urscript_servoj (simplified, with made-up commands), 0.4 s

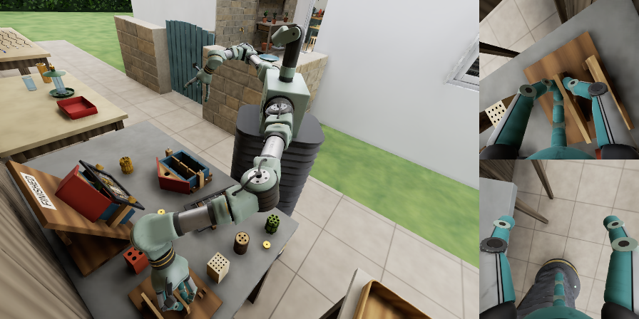R joints 106 63 -100 126 -139 99 -1, 492 -316 198, 46 -10 -88, -73 -61 -31, 142, tips 0 -82 147, 71 41 147, -71 41 147. L joints 75 84 -89 63 -142 112 0, 270 761 63, -36 25 -90, 57 82 0, 2, tips 0 14 146, 5 -4 145, -5 -4 146. Torso joints 354. Base. Camera 179 963 738, -1 -78 -63, -99 -8 11
right: servoj([1.8550, 1.0960, -1.7454, 2.2068, -2.4271, 1.7249, -0.0226])
right: rq_move(0)
right: set_thumb([0.000, -0.082, 0.147])
right: set_index([0.071, 0.041, 0.147])
right: set_middle([-0.071, 0.041, 0.147])
left: servoj([1.3055, 1.4584, -1.5543, 1.1034, -2.4864, 1.9468, 0.0070])
left: rq_move(251)
left: set_thumb([0.000, 0.014, 0.146])
left: set_index([0.005, -0.004, 0.145])
left: set_middle([-0.005, -0.004, 0.146])
set_torso([0.354])
set_base([0.000, 0.000, 0.0000])

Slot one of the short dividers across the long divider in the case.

right: servoj([1.8548, 1.0968, -1.7455, 2.2069, -2.4269, 1.7245, -0.0230])
left: servoj([1.5055, 1.5514, -1.4794, 1.3787, -2.7411, 2.2943, -0.2948])
left: rq_move(220)
left: set_thumb([0.000, -0.008, 0.133])
left: set_index([-0.019, 0.011, 0.124])
left: set_middle([0.020, 0.012, 0.123])
set_base([0.000, 0.000, -0.0003])
